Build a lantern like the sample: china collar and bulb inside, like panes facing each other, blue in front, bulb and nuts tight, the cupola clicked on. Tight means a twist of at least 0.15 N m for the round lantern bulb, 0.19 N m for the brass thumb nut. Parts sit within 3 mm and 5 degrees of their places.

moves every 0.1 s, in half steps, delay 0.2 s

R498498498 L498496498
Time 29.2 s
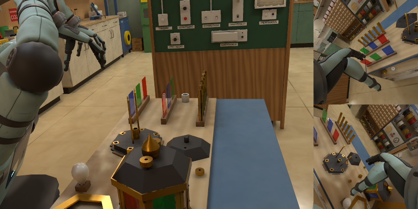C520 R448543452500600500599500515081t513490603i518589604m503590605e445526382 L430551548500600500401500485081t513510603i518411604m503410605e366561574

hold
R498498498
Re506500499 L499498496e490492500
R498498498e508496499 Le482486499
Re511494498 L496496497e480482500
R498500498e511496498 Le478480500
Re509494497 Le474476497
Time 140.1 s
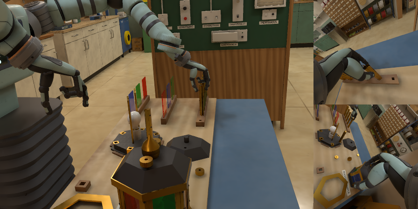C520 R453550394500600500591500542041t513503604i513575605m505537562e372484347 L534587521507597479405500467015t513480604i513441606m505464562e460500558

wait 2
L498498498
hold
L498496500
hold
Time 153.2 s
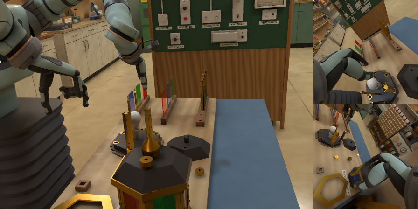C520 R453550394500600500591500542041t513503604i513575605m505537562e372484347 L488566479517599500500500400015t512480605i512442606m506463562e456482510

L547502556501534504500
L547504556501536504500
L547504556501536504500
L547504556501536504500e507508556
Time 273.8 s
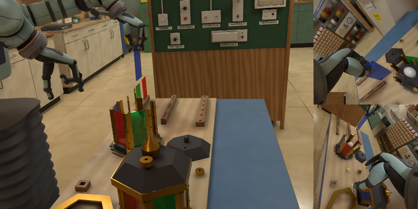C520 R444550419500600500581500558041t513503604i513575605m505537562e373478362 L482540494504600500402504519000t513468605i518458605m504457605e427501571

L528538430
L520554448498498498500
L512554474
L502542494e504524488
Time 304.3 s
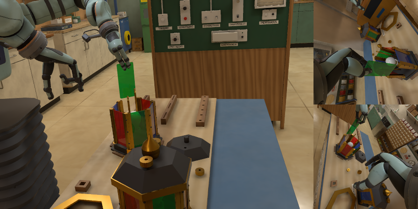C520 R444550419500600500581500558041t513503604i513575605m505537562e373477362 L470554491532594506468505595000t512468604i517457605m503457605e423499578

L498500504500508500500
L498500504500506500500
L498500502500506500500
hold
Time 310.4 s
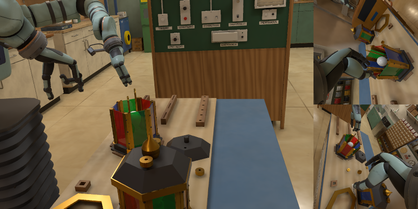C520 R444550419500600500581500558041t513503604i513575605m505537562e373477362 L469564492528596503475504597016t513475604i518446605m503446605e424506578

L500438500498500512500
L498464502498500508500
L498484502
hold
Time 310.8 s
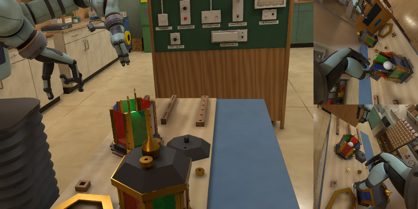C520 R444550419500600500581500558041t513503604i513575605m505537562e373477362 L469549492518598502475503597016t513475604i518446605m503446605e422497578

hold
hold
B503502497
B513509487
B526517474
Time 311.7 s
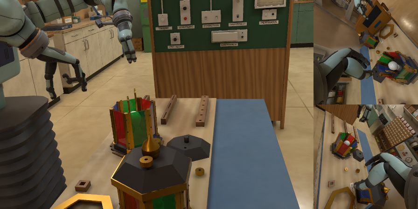C520 R448549418501600500585499553041t513503604i513575605m505537562e376477367 L478548489517598501481503598016t513475604i518446605m503446605e439497578

B524515476
B511507489
hold
hold
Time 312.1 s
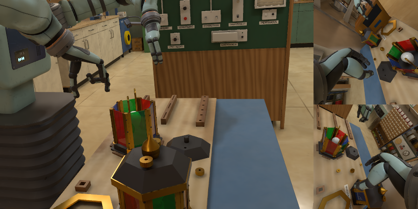C520 R460550418499600500590501544041t513503604i513575605m505537562e378477373 L497550485516599499491503600016t513475604i518446605m503446605e463497577

hold
hold
hold
hold
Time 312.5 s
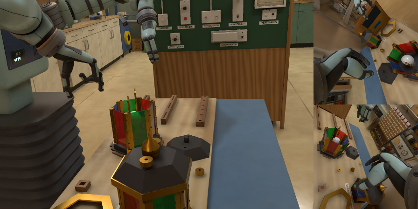C520 R456549417501600500590499543041t513503604i513575605m505537562e378477373 L494548484517599499492502600016t513475604i518446605m503446605e464497576

hold
hold
hold
hold
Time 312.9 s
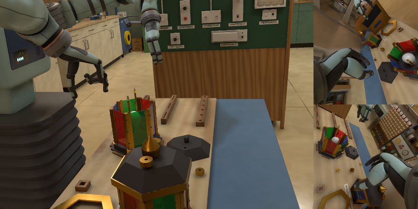C520 R459550417500600500590500543041t513503604i513575605m505537562e378477373 L496549484516599499492503600016t513475604i518446605m503446605e464497576

Rt500498500i500502500m500500504
Rt500494500i502507500m499501517
Rt500490500i504511500m498519536
Rt500489499m498546537
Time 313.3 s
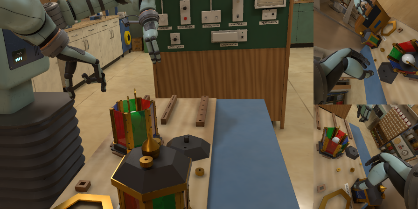C520 R458550417500600500590500543041t513503604i513576605m505537563e379477373 L495548484517599499492502600016t513475604i518446605m503446605e464497576

Rt500492499i503506499m499545524
Rm500533507
Rm500516500
hold
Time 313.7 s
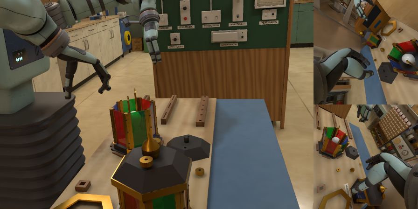C520 R458550417500600500590500543077t512491604i517587605m503573605e378477373 L496548484517599499492502600016t513475604i518446605m503446605e464497576

R498498500500502500500t500502501i500497501m500497500 L499498504
R497504496500508500500t500508501i500492501m500489500e501506496 L494498521500494502500
R494510491500516500500t500511501i500488501m500489500e499514492 L490498544500488502500
R491518485500526500500t500511501i500489500m500489500e494520489 L488498569499484504500
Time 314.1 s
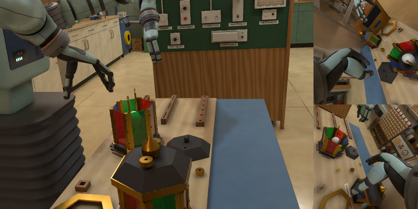C520 R458550417500600500590500543081t512490603i518588605m503588605e378477373 L496549484517599499492502600016t513475604i518446605m503446605e464497577

R491522481500534500500t500509501i500490500m500488500e496524489 L485498586499480506500
R490524479500536500500t500506499i500490500m500488500e496526489 L484498594499476506500
R492524477498536498500t500503499i500490500m500495500e500524490 L485498596501476508500
R492526475498538498500t500506499i500497500m500495500e502524489 L483500598501476508500
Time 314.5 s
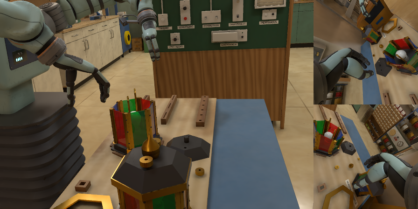C520 R457554414500600501597500525058t513503606i518574606m503573606e377482371 L493549498514599500480503598016t513475604i518446605m503446605e459495588

R492526475500538500500t500509500i500496500e505522491 L483498598499476508500
R490528477500536500500e507520493 L483500598499476508500
R490528477500536500500t500502499i500495499m500498499e511520494 L485500596499476506500
R492526475500538500500t500500499i500499500m500500499e513514496 L485498596499476506500
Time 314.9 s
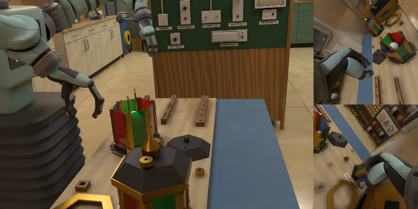C520 R456560408500600500600500497043t512510605i518566606m503564606e376487368 L490549519509600501462502593016t513475604i518446605m503446605e446494605

R492526475498538500500t500502500i500501500e520510498 L485498598499476508500
R490528477498536500500m500501500e524508500 L484500594497476507500
R492528477500536500500 L486498584497478507500
R492528475500538500500t500501500 L489498565499484506500
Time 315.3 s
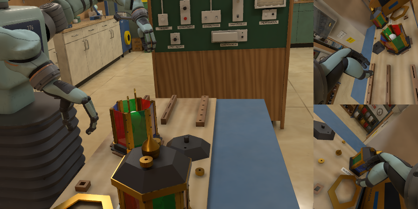C520 R454567403500600500595500469038t513513604i518563606m503563605e379491367 L487549540504600501446501584016t513475604i518446605m503446605e429494617

R490530475498538500500 L492498544501490504500
R492530475498536500500 L496498523500494502500
R492528475500536500500
R492528475500536500500
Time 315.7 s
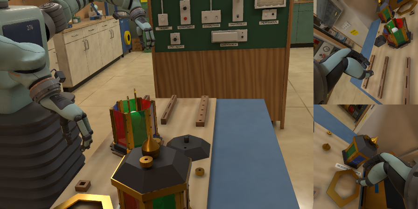C520 R452574397500600500583500444036t513515605i518564606m503564605e384492367 L484550554500600500436500577016t513475604i518446605m503446605e417494622

R490530475500536500500
R490528475500538500500
R492528475498538500500
R492530475498536500500
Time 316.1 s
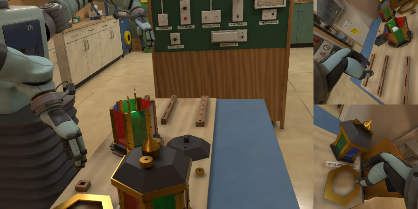C520 R451581392500600501564500423036t513515605i518564606m503564605e390495368 L484550555500600500435500576016t513475604i518446605m503446605e417494622

R492530477500536500500e534512510
R492530475500536500500
R492530475500536500500
R490530475500538500500
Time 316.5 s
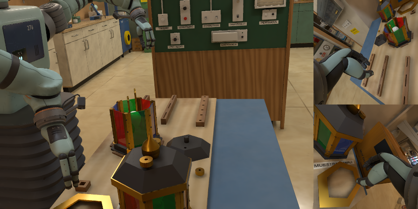C520 R449588386500600500540500408036t513515605i518564606m503564605e397498369 L484550555500600500435500576016t513475604i518446605m503446605e417494622

R490532475498538500500
R492534475498536500500
R492536477500536500500
R492538477500536498500e521524506
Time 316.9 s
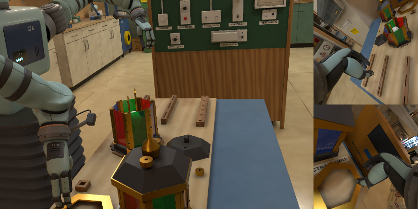C520 R448596381500600500512500401036t513515605i518564606m503564605e402502370 L484550555500600500435500576016t513475604i518446605m503446605e417494622

R492540479500532498500e524526508
R493538485500522500500
R494534491500512500500
R497518496
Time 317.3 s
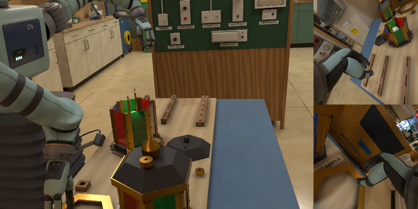C520 R446605376501600500486500401036t513515605i518564606m503564605e407508371 L484549555500600500435500576016t513475604i518446605m503446605e417493622

hold
R498498500500500500500
R498496500
hold
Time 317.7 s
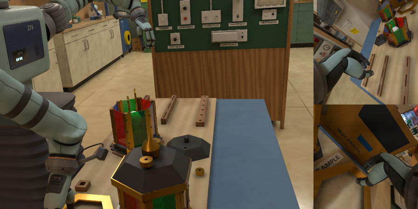C520 R446610375500600500480500402036t513515605i518564606m503564605e408511372 L484550555500600500435500576016t513475604i518446605m503446605e417494622

hold
R500496502 L500498498
hold
hold
hold
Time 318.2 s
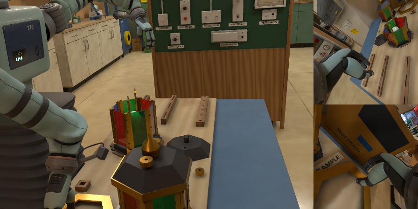C520 R446610375500600500480500402036t513515605i518564606m503564605e408511372 L485550555500600500435500576016t513475604i518446605m503446605e417494622

R500510500
R500522500
R498526500
R498522500
R498512500
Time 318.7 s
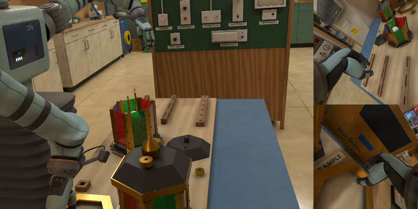C520 R446612375500600500480500402036t513515605i518564606m503564605e409513372 L484550555500600500435500576016t513475604i518446605m503446605e417494622

hold
hold
R496498499t500503500i500496500m500498501
R495498497t500505500i500494500m500496501
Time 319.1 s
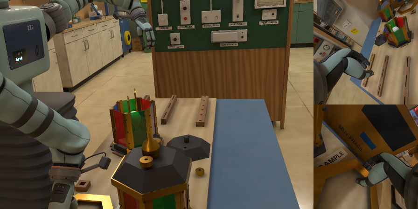C520 R446616375500600500480500402036t513515605i518564606m503564605e410516373 L485550555500600500435500576016t513475604i518446605m503446605e417494622

Rt500505500i500494500m500495500
Rt500505500i500494500m500494500
Rt500505500i500494500m500494500
Rt500505500i500494500m500495500
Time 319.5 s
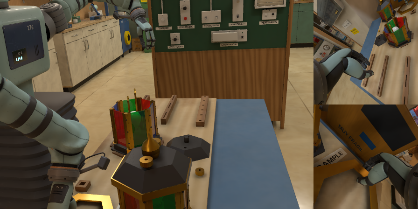C520 R446616375500600500480500402028t513519605i518559606m503561606e410516373 L485550555500600500435500576016t513475604i518446605m503446605e417494622

Rt500505500i500493500m500494500
Rt500500499i500498500m500494500
Rt500506498i500494498m500498499
Rt501514496i500490497m500497498
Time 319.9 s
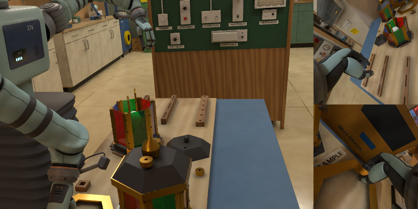C520 R446616374500600500480500402019t513523605i518554606m503555606e410516373 L485550555500600500435500576016t513475604i518446605m503446605e417494622

Rt502520493i499488495m500496497
Rt502519494i499489496
R498498500500498500500i499488496m501495498
hold
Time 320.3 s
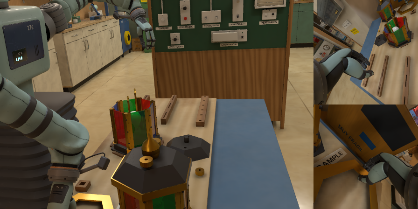C520 R446616375500600500480500402016t513524604i518552605m503553605e410516373 L485550555500600500435500576016t513475604i518446605m503446605e417494622

R498498500500500500500
R498494500
R498478500
R498458500
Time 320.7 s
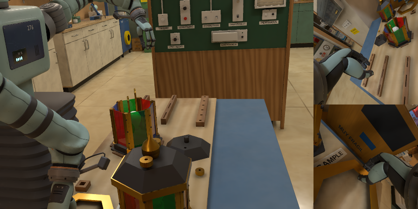C520 R446616375500600499481499402016t513524604i517552606m504553605e410516373 L485550555500600500435500576016t513475604i518446605m503446605e417494622

R498440500 L498496500
R498428500
R498424500
R498424500
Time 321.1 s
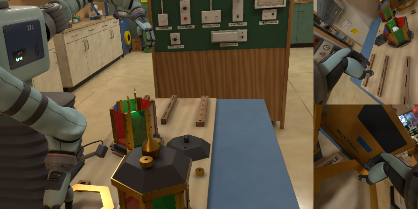C520 R446606374500600499481499402016t513524604i517552606m504553605e408510372 L485550555500600500435500576016t513475604i518446605m503446605e417494622

R498426500
R498426500
R498426500
R501428504
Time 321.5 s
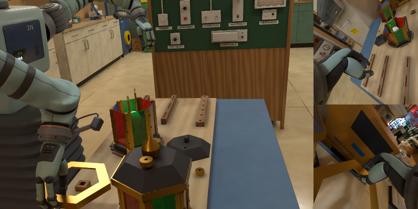C520 R446590375500600499481499402016t513524604i517552606m504553605e401500370 L485550555500600500435500576016t513475604i518446605m503446605e417494622

R508432521500498500500
R514440542500494500500
R524452565500488502500
R531464584500486502500
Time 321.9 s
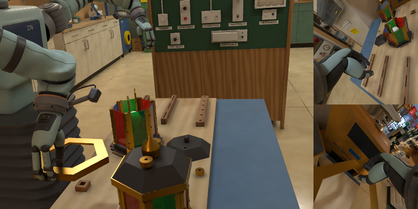C520 R447576378501600499482499402016t513524604i517552606m504553605e396493370 L485550555500600500435500576016t513475604i518446605m503446605e417494622

R535468593502484500500
R533472596502484500500
R533474594502484500500
R533476594502484500500
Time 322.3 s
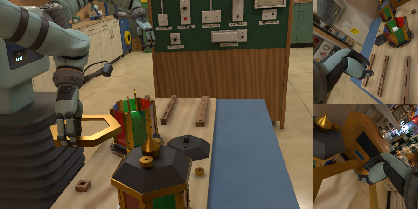C520 R454568396500600499493499400016t513524604i517552606m504553605e406488376 L485550555500600500435500576016t513475604i518446605m503446605e417494622

R533478594502484500500
R533480594502484500500
R535482593502484500500
R533484596502484500500
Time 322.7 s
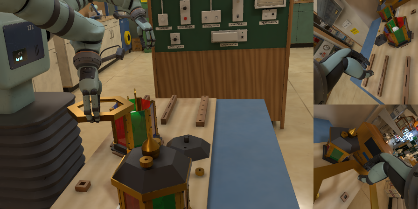C520 R462564417500600499505499400016t513524604i517552606m504553605e420485388 L485550555500600500435500576016t513475604i518446605m503446605e417494622

R533488596502484500500
R533492594502484500500
R533498594502484500500
R533506592504484499500
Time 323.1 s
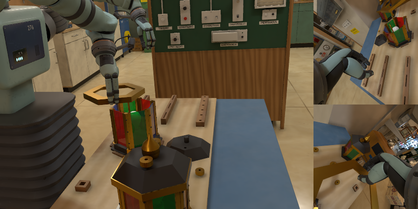C520 R470562438499600499517499401016t513524604i517552606m504553605e431484403 L485550555500600500435500576016t513475604i518446605m503446605e417494622

R534520587504484497500
R528536576502486498500
R517550552502490500500
R508554523
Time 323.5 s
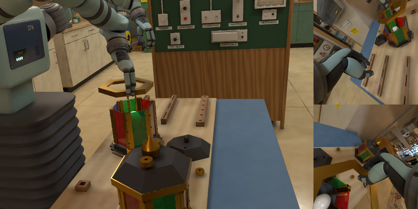C520 R477565458500600499528499404016t513524604i517552606m504553605e440487420 L485550555500600500435500576016t513475604i518446605m503446605e417494622

R503548504
R499536496e508534497
R497518496
hold
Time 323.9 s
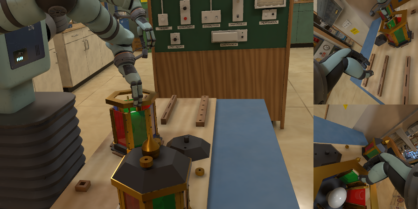C520 R480577464499600499531499405016t513524604i517552606m504553605e444496428 L485550555500600500435500576016t513475604i518446605m503446605e417494622

hold
hold
hold
hold
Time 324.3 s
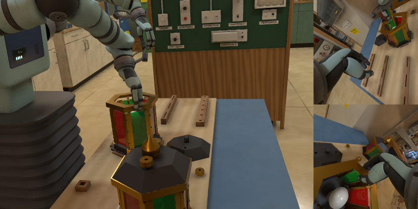C520 R480578464500600499531499405016t513524604i517552606m504553605e445499428 L485550555500600500435500576016t513475604i518446605m503446605e417493622

R497496496
R495496495
hold
hold
hold
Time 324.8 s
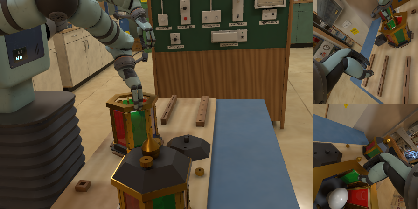C520 R479578463500600499531499405016t513524604i517552606m504553605e445498427 L485550555500600500435500576016t513475604i518446605m503446605e417493622

R498498498504500497500
R497500496507500495500
R497502496507500495500
R498504498
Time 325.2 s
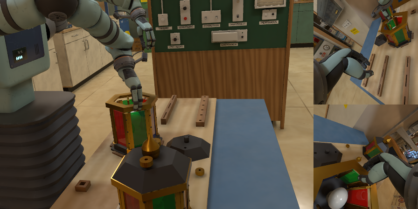C520 R479579463500600500531500405016t513524604i517552606m504553605e445499427 L485550555500600499435500576016t513475604i518446605m503446605e417493622

R498504498
R498504498
R498504498
R498504498
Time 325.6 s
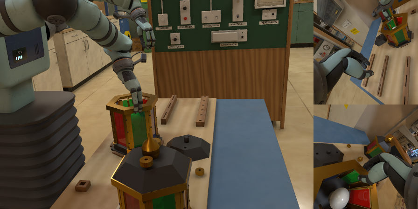C520 R479580463503600503531502405016t513524604i517552606m504553605e445500425 L485550555500600500435500576016t513475604i518446605m503446605e417493622

R498506498
R498506498
hold
R496498499
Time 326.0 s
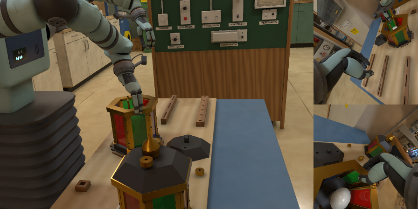C520 R480582463503600503531502405016t513524604i517552606m504553605e445501425 L485550555500600500435500576016t513475604i518446605m503446605e417493622

hold
hold
hold
Rm499496499
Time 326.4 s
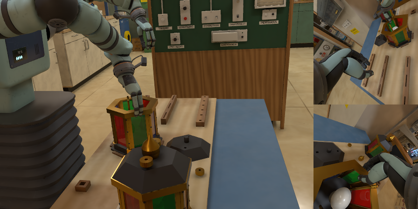C520 R479583463503600503531502405016t513524604i517552606m504553605e445502425 L485550555500600500435500576016t513475604i518446605m503446605e417493622

R498498498t501509498i500494498m500498500
Rt500499500i500499500m501500500
Ri500501500m501501500
Rt500499500i500502500m500502500
Rt500499500i500502500m500502500
Rt500498500i500503500m500503500
Rt500494500i500508500m500506500
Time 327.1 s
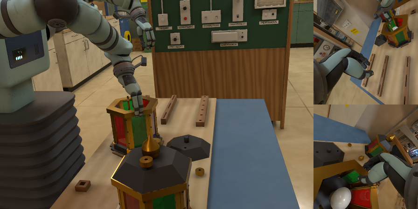C520 R479583463503600503531502405020t513522605i518554606m504555605e445502425 L485550555500600500435500576016t513475604i518446605m503446605e417493622

Rt500495500
Rt500497500i500504500m499504500
hold
hold
